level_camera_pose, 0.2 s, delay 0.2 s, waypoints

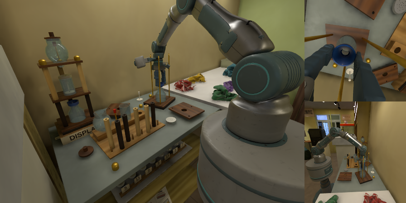R 23 298 959, -6 100 -6, -68 -9 -73, 56. Base. Camera 453, -2 41 91, 100 6 0
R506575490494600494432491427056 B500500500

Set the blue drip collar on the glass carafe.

R506578490494600494432492427048 B501500500
